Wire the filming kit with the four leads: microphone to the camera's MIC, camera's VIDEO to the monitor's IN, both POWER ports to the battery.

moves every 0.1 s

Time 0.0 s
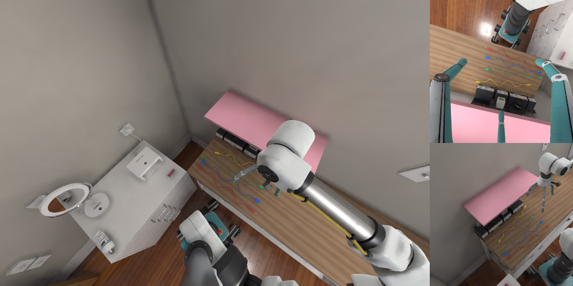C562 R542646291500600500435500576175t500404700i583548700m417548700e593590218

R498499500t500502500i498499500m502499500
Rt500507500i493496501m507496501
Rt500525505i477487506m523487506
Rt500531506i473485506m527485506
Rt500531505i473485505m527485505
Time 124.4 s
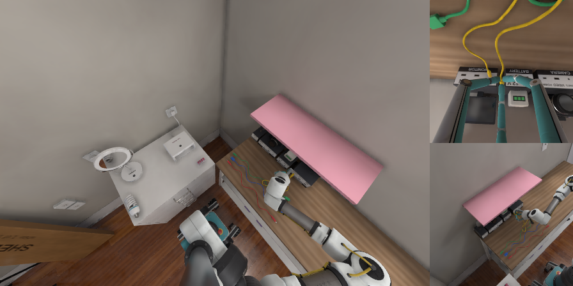C562 R614734319556571543470468590009t500491700i509504699m489507699e621657213

R486520510494495503500
R491519511495496502500
R495517510496497502500
R497513508
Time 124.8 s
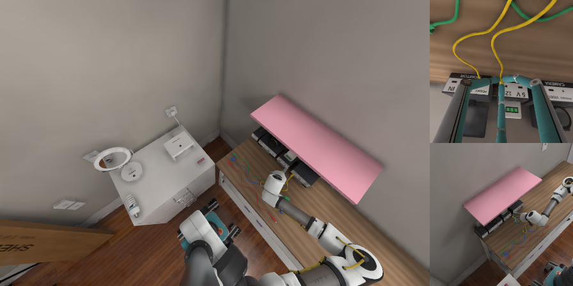C562 R611740322552575541467473591009t500491700i509504699m489507699e620659218

R499509506
R499505504
hold
hold
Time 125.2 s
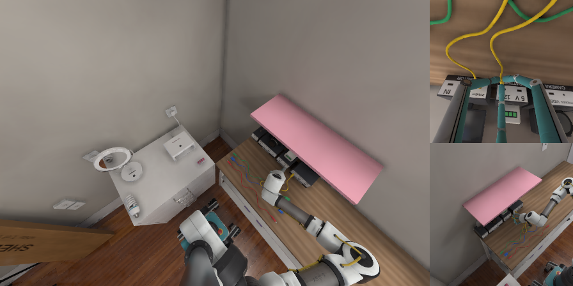C562 R612742323552575541467473591009t500491700i509504699m489507699e619661219

hold
Rt500504499i496499501
Rt500506498i496500501
Rt500508497i496500501
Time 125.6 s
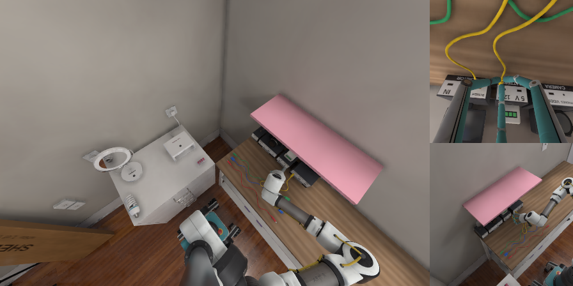C562 R612742323552575541467473591008t500493700i509507701m489507699e619661219

Ri494497498
Ri494494497
Rt500502499i495491497
hold
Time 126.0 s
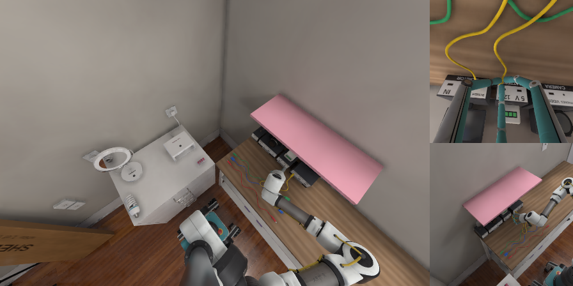C562 R612742323552575541467473591007t500495699i509507701m489507699e619661219

hold
hold
hold
R499493498
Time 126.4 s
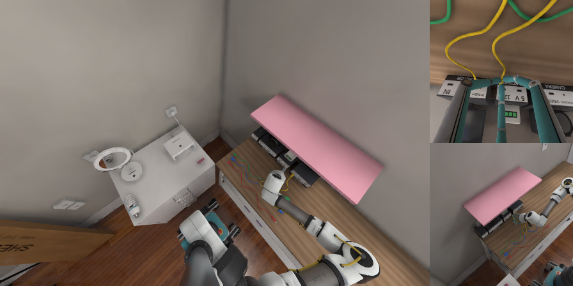C562 R612742323552575541467473591007t500494699i509506701m489507699e619661219

R500486496501499500500
R502478493503499500500e505487482
R504473491504498500500
R508471489505498501500
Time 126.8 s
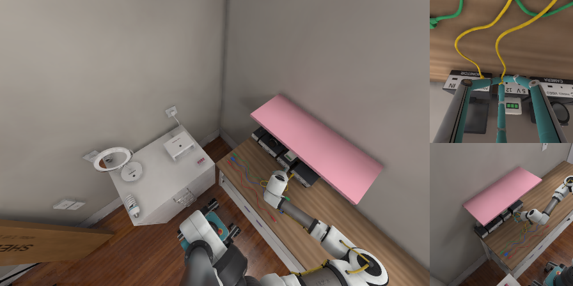C562 R613736321551574544466471589007t500494699i509506701m489507699e620657215

R513472488506498501500
R519477489506498501500
R524482492506499500500
R528488498505499500500
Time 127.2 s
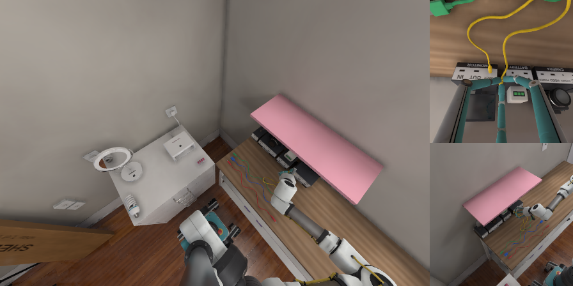C562 R619729318549571550465464586007t500494699i509506701m489507699e622655204

R529494503504499500500
R527499506503499500500e501501486
R521503507e500502494
R515505506e500502498
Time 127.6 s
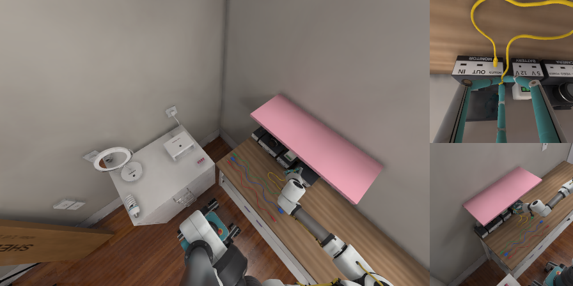C562 R627729320549570552464462585007t500494699i509506701m489507699e622655199

R509506504
hold
hold
hold
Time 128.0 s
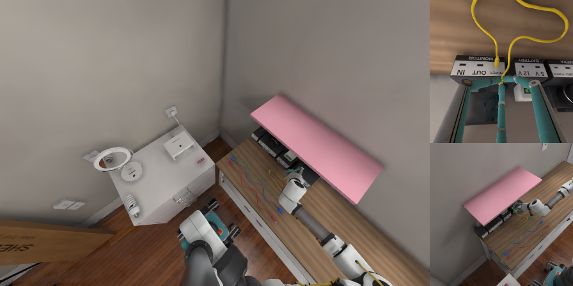C562 R629730321549570553464461585007t500494699i509506701m489507699e622656200

hold
hold
Rt500499501i495496498m502498500
Ri494494497
Rt500500501i494493497
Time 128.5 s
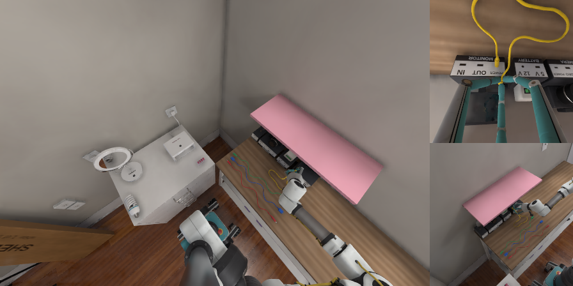C562 R629730321549570553464461585007t500492700i508505701m490506699e622656200

Rt500503500i495493497
Rt500506499i496493497
Rt500507497i496493497
hold
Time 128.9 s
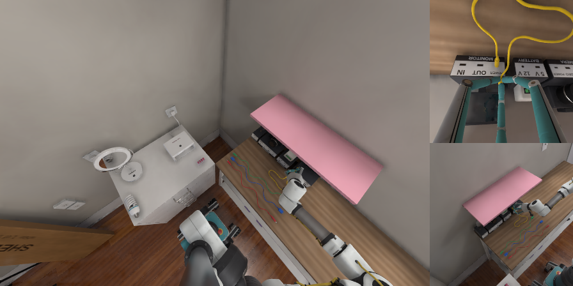C562 R629730321549570553464461585005t500492701i507504700m491505699e622656200

hold
hold
hold
R499500501
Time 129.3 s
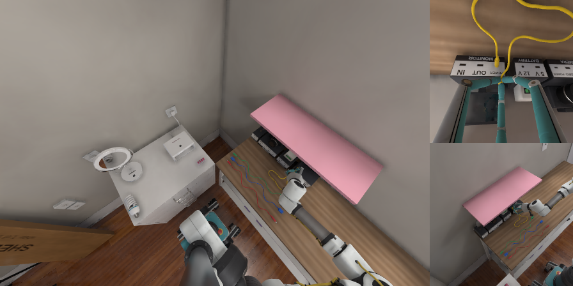C562 R629730321549570553464461585005t500493700i507504700m491505699e622656200

R499502501
R499503501
R499503500
hold
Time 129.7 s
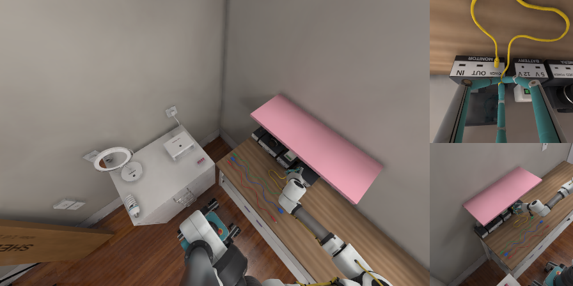C562 R629731321549569553464461585005t500493700i507505700m491506699e622657200

R499502500t500502500
Rm499500501
Rt500503500
Rt500505499
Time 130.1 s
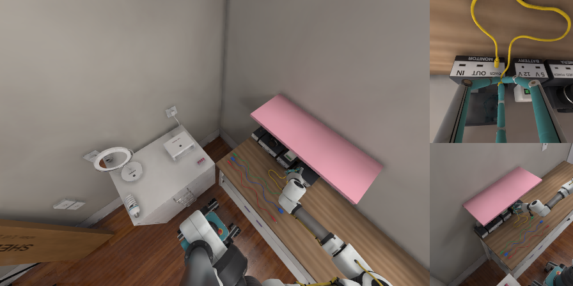C562 R630731321549569553464461585006t500492700i506504700m489506700e623657200

Rt500506498i497494498m501499500
Rt500497499i504502500m502499500
Rt500497499m503499499
Rm504498498
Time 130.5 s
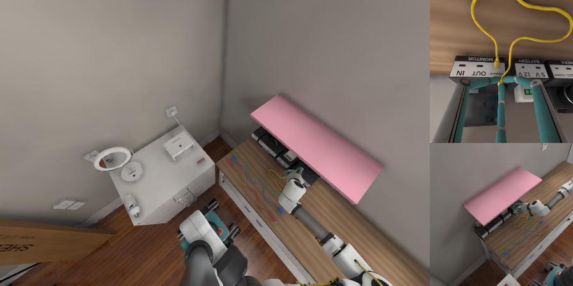C562 R630731321549569553464461585010t500490699i509506700m489506700e622657200

R498501500t500496501i502500500m505498498
Rt500497501i499499500m506498498
Rt500498501m506497498
Ri498499500
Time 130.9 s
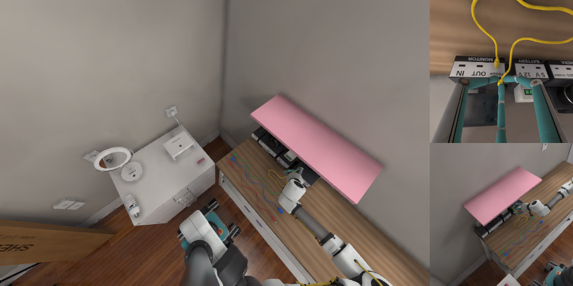C562 R630731321549569553464461585012t500487700i509506700m490506700e622657200

Rt500501500
hold
Ri498500500
Rm505498499
Ri497499499
hold
Ri498498499m504499500
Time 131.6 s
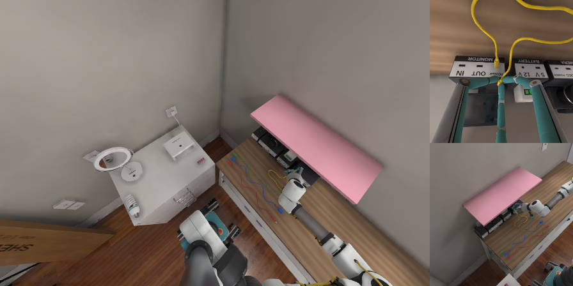C562 R629731321549569553463461585010t500487700i508506700m490505699e622657200

Rt500505499i496495499
Ri497495499
Rt500505499i498495500
Rt500505500i498494500
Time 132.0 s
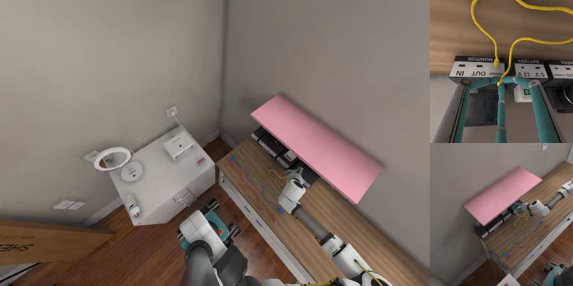C562 R629731321549569553463461585007t500490700i507505700m490506700e622657200

Rt500505499
Rt500506499i497493498
hold
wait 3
R499498500
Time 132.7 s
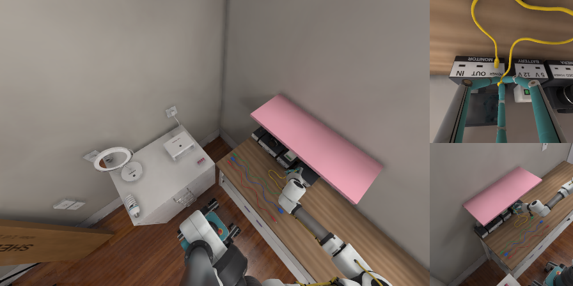C562 R629731321549569553464461585007t500491701i507505701m490507701e623657200

R499496500
R495494498
R490492496
R482493494t500504498i497498498
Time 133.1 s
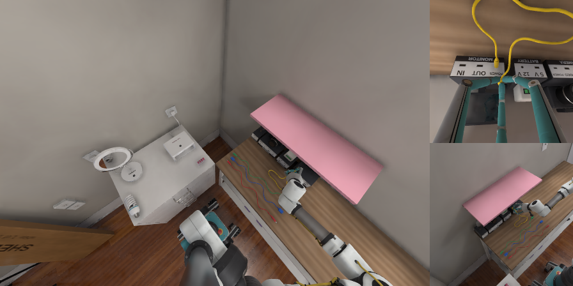C562 R628730320549570553464461585006t500491701i508504701m492506700e622656199

R476496493
R471501493500499500500i496497498m503499500e500503502
R469506495t500506498i494495498e500505505
R470511498500499500500t500507497i494494497e499508509
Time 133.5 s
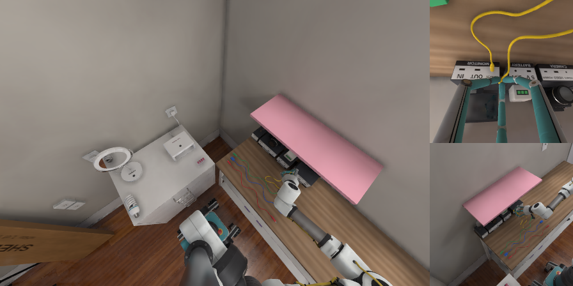C562 R620730318548570553463461585006t500492700i507505700m493506701e622657200

R472514502t500508497i495493497m503499499
R476519506500499500500
R481521510
R487522512500499500500
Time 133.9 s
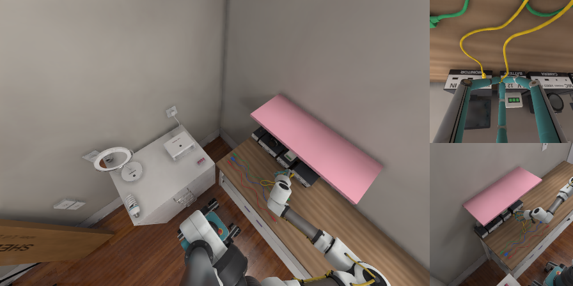C562 R613735319548570553463461584005t500492700i507506700m494507700e622661206

R492519512
R495515509
R498510507
hold
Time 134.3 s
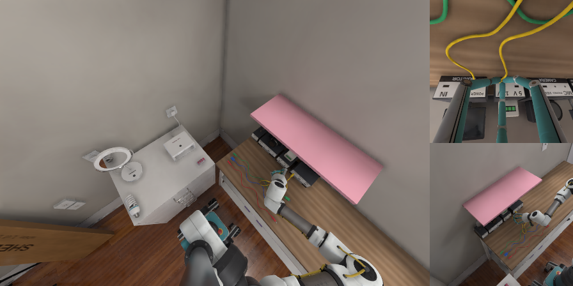C562 R611742323548570554462461584004t500492700i507506700m494506700e621665209

hold
R499500501
hold
hold
Rt500502500m496502500
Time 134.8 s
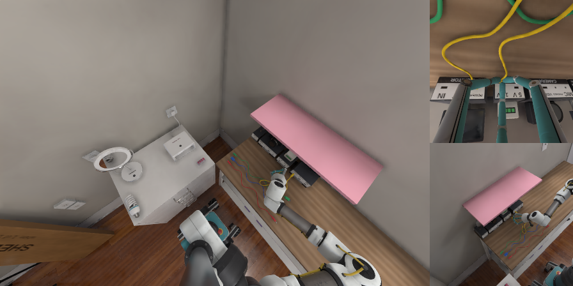C562 R611743324548570554462461584004t500492700i507506700m494506700e621666210

Rt500503500
Rt500505499
Rt500507498i496495498m499500500
Rt500507497i497495498m501499500
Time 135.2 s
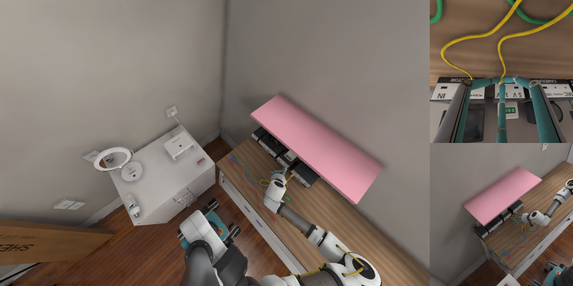C562 R611743324547570554462461584007t500492701i507505700m490508700e621666210

hold
hold
hold
hold
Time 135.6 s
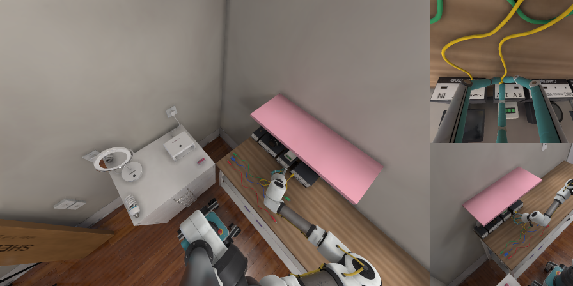C562 R611743324547570554462461584007t500493700i508506700m491508700e621666210

R498499504503501496500e499504505
R497499507506501492500
R498499509507501491500
R499498508506501493500
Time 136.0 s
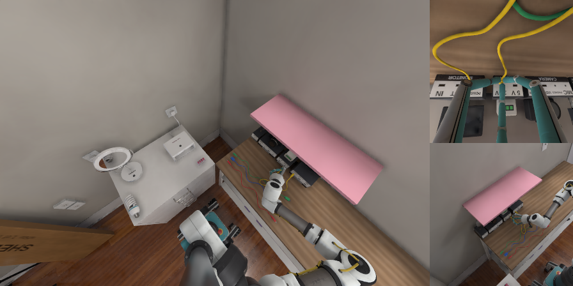C562 R611742326553563557460459582007t500493700i508506700m491508700e620668212

R500498505504501495500
hold
hold
hold
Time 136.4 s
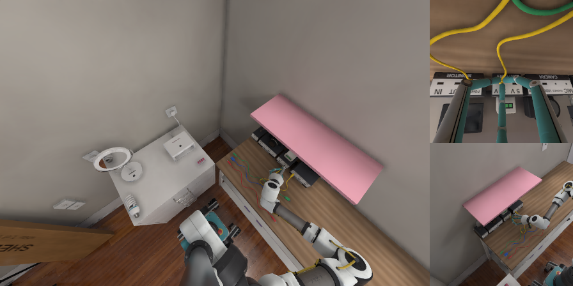C562 R611742327555560558459458581007t500493700i508506700m491508700e620670213

hold
R500499500
R501499501
R503499502
R503499503
hold
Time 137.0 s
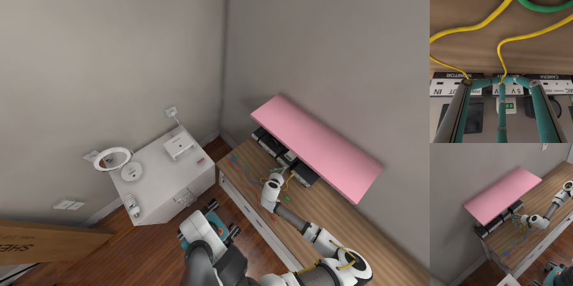C562 R612742327555560558459458581007t500493700i508506700m491508700e620670213

hold
hold
R502498502502502502500
R504497503503503503500
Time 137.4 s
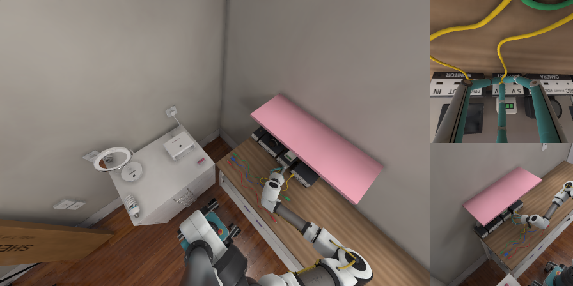C562 R613742327555560558460458581007t500493699i508506700m491508700e620670213

hold
hold
hold
hold
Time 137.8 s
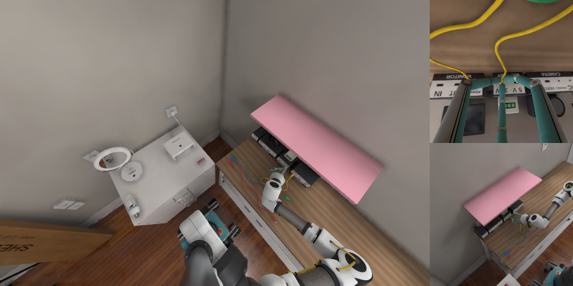C562 R613741328555560558463456581007t500493699i510505700m491508700e620671213

R502498503503502501500t500500501m501500500
R503498504505504502500t500501501
R504498505506505502500
R504499505506505502500t500505499i495497498
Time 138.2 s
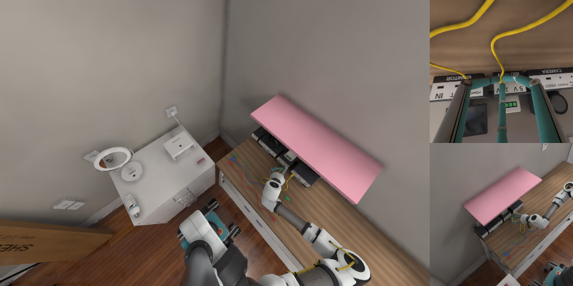C562 R614741328555559559466452581008t500490701i510503700m492508700e620672212

R503499504505504501500t500508497i496497499
R503499504t500511495i497497499
hold
hold
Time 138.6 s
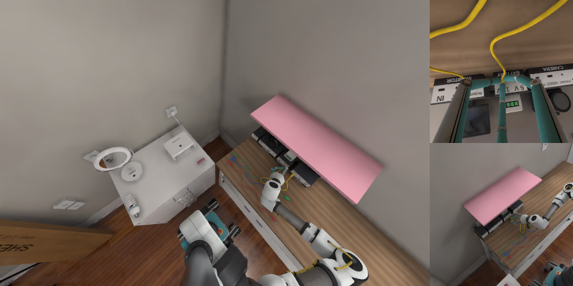C562 R615741329556558559469448580007t500495698i512505701m492508700e620674212

hold
hold
hold
Rt500517493i484492494m500499500
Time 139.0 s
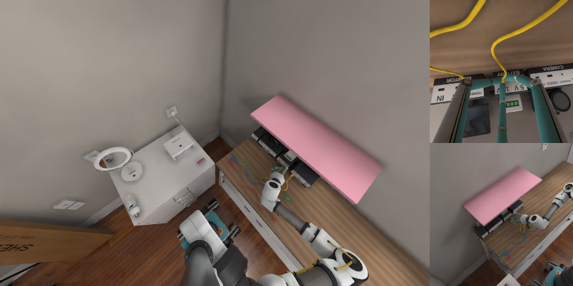C562 R615741329556558559469448580007t500495698i512505701m492508700e619674212

Ri483493494m500498500
hold
Rt500512495i484489493m502496499
Rm504495498
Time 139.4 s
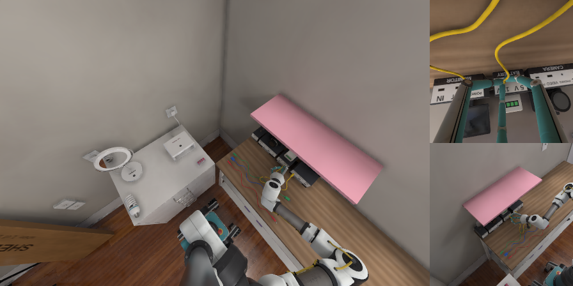C562 R615741329556558559469448580005t500499696i511507701m490508701e619674212

Rm505495498
Rt500511496m507495497
hold
Rm502503500
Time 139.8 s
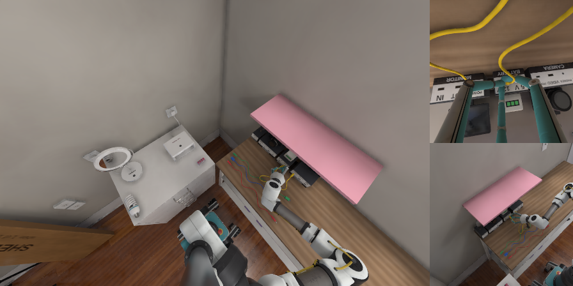C562 R615741329557557559469448580003t500504694i508501699m491506700e619674212

Rm500502500
Rm499500500
Rm498499499
hold
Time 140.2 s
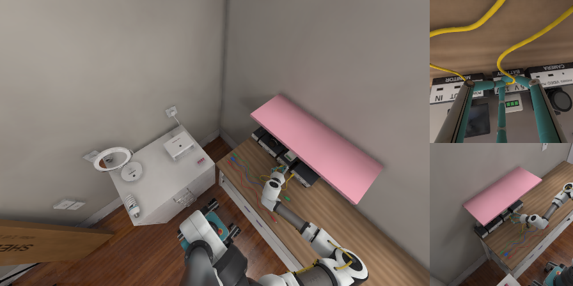C562 R615741329557557559469448580005t500506694i508502699m490507700e619674212

hold
R499501499506504503500e499506497
R500503499511508505500
R501503499511508505500
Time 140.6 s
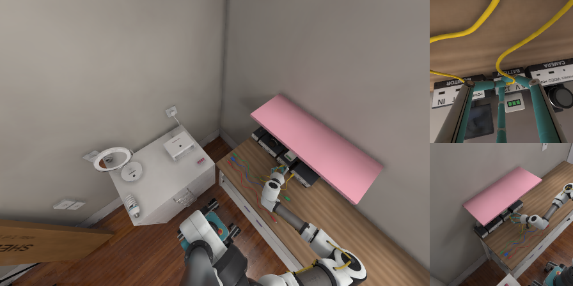C562 R615742329558555560475442577006t500507694i508502699m489507700e619675212

hold
R500500500
hold
R499499500
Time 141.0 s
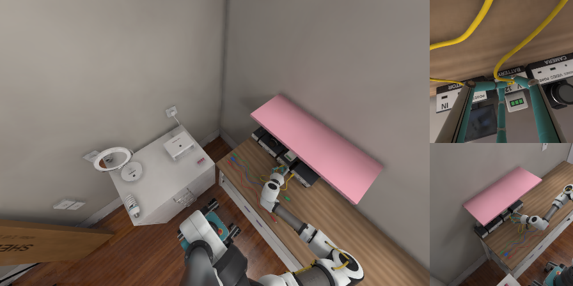C562 R616742329558554561478438576006t500509692i506500698m489507699e619678211

hold
hold
hold
hold
